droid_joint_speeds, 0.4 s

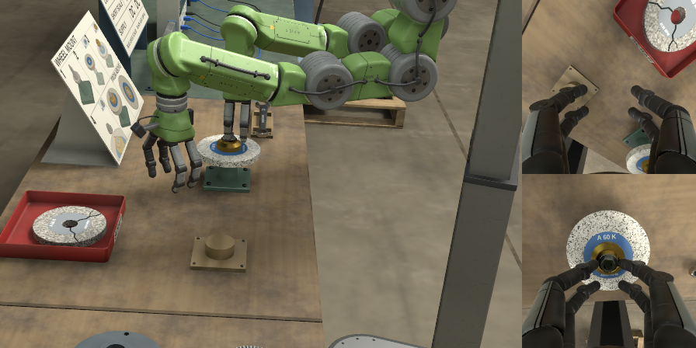R joints -41 11 58 36 131 132 -112, 462 139 130, 0 0 -100, 25 -97 0, 28, tips 18 -22 146, 18 22 147, -18 22 147, -18 -22 146. L joints 30 3 71 34 128 137 -114, 497 442 151, 0 0 -100, 85 -52 0, 61, tips 19 39 146, 18 -39 146, -18 -39 146, -18 39 146. Torso joints 824. Base. Camera -59 1766 895, 24 -86 -45, -95 -30 6

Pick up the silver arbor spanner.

[0.02, -0.04, 0.12, -0.12, 0.05, -0.07, -0.79, 0.78, 0.000, 0.000, 0.000, 0.000, 0.000, 0.000, 0.000, 0.000, 0.000, 0.000, 0.000, 0.000, 0.00, 0.00, 0.00, 0.00, 0.00, 0.00, 0.00, 0.51, 0.000, 0.000, 0.000, 0.000, 0.000, 0.000, 0.000, 0.000, 0.000, 0.000, 0.000, 0.000, 0.000, 0.000, 0.000, 0.000]
